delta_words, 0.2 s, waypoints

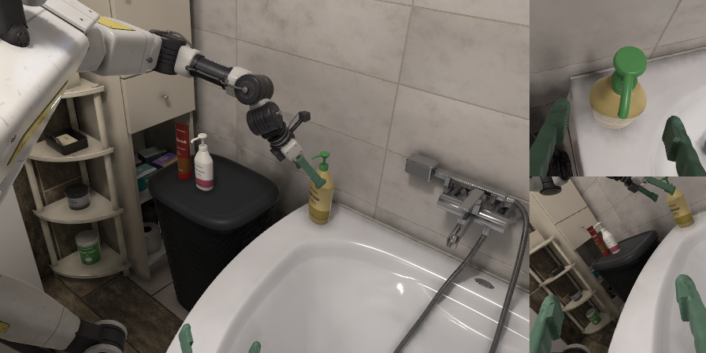R -64 730 597, -8 7 99, 93 38 4, 124. L 151 713 1197, 55 79 26, 41 1 -91, 104. Camera 892, 1 52 85, 100 -3 0

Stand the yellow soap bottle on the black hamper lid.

R right 0 L right 44 down 47 away 21 ccw 1 tipright 1
